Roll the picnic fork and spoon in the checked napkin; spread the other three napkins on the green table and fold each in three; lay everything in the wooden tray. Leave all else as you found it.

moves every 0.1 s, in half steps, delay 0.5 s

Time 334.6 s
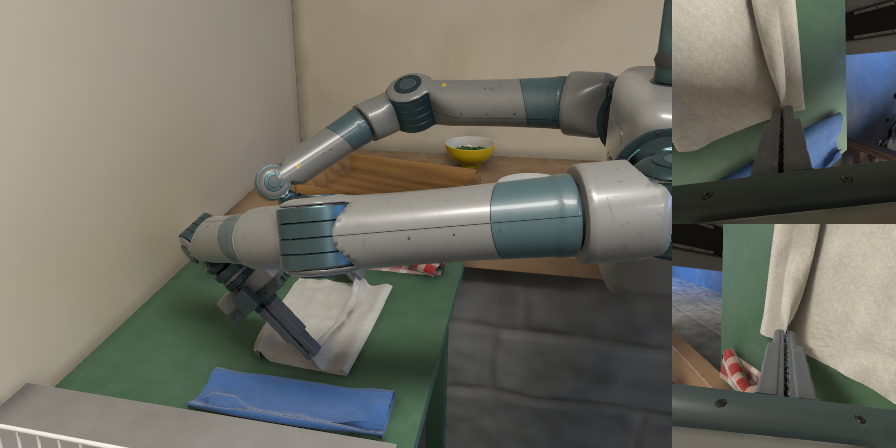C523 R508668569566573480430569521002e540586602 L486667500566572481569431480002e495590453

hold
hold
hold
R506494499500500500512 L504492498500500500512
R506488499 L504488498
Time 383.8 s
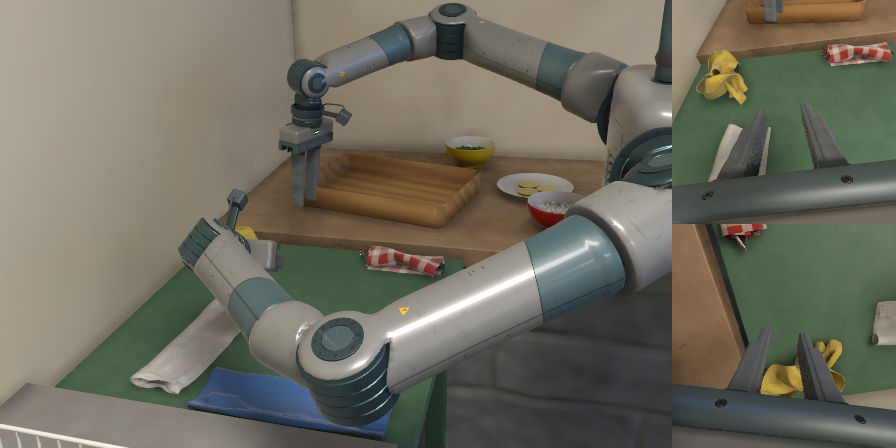C523 R481634600492600503440498420034e565550629 L464638536519551584598500478042e502609410

R542486474469524484500 L488514526497494500500
R539486475468524486500 L486512525497496500500
R539486475468524486500 L486512525497496500500
R538486473469524484500 L486512525496496502500
R538486473469524484500 L488512526496494502500
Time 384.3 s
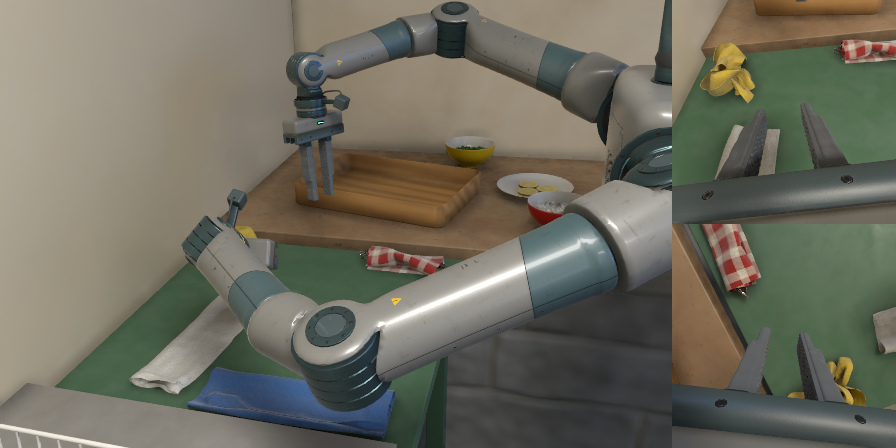C523 R490630596507599490425499434034e566550630 L461642543515553583598500482042e501610417

R538486473469524484500 L486514525
R538484473468526486500 L486514525497496500500
R538484473468526486500 L485512524497496500500
R538484473468524486500 L486512525497494500500
R536484475469524484500 L488512523497494500500
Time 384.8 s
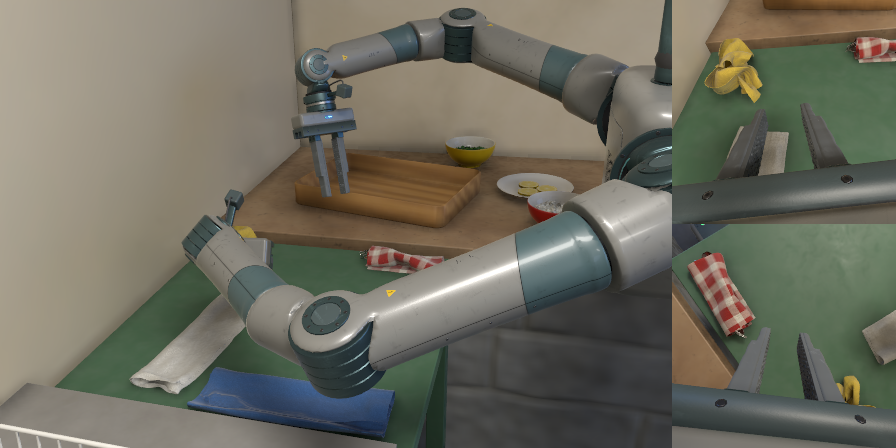C523 R499628591514592464413494451034e573555637 L458645549512555582599500486042e499610424

R535482474469524484500e535526524 L488512523497494500500
R536482472469524484500e539524525 L488512523497496500500
R536484469468524486500 L486514525497496500500
R537486465466524492500 L488516526497496500500
R536486462464524498500 L490516527497496500500
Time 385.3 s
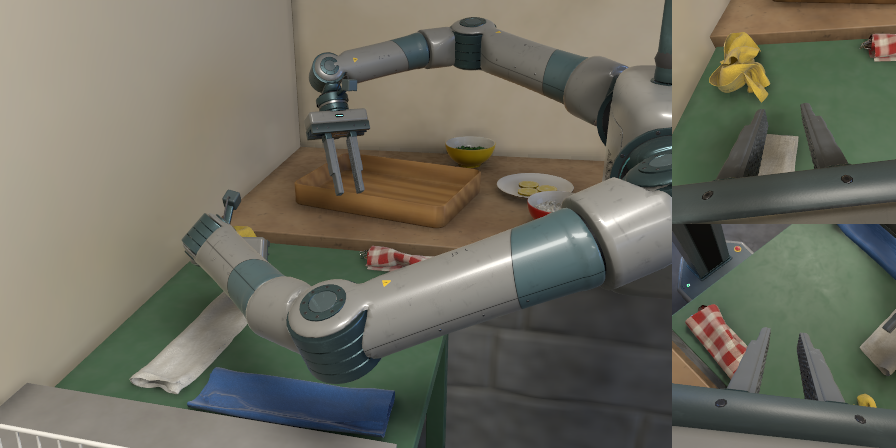C523 R507625586515580442405495469034e581561644 L454649554509557581599499489042e499610431

R539486459462524501500 L490516527499496502500
R538484456460524503500 L490518527499496502500
R538486453460524503500 L490520527499496502500
R538486453462524504500 L488520529497496500500
R537486455462524504500 L488518529
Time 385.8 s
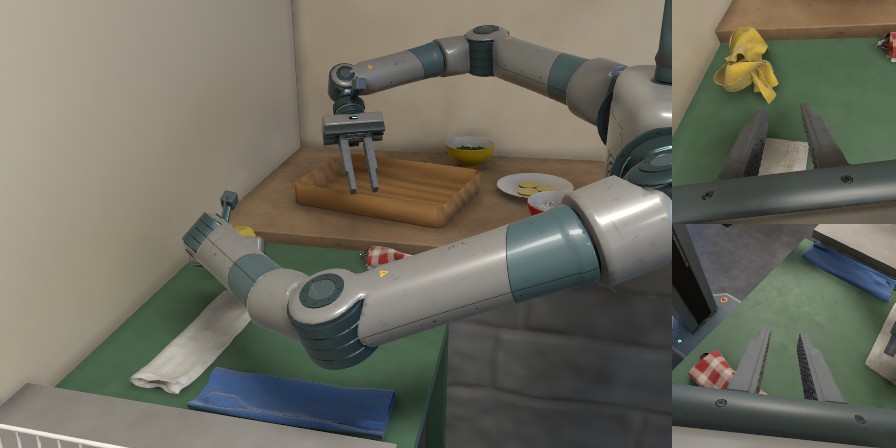C523 R513622580511565425401499485034e589566649 L451652559507559581600499492042e499610437

R538484456462524504500 L488518529499496502500
R538484456460524503500e562542511 L490518527499496502500
R540484457460524503500 L490520527499496502500
R537484458460524503500 L490518527497496500500
R536486462465522503500 L491518526
